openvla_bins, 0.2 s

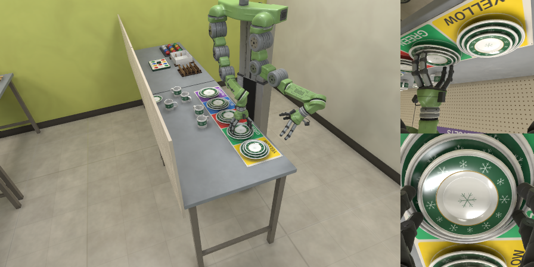R 274 -37 1741, 7 79 61, 94 -25 22, 116, tips 18 -67 148, 18 65 147, -18 66 148, -18 -66 147. L 484 -35 1538, -60 53 60, -22 61 -76, 126, tips 19 101 127, 18 -102 129, -18 -102 128, -18 102 129. Base. Camera 1919, -7 -79 -61

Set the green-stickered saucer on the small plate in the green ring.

127 128 129 128 128 128 235 128 128 128 128 128 128 128 128 128 128 130 129 128 128 128 128 128 128 255 128 128 128 128 128 128 128 128 128 128 128 128 128 128 128
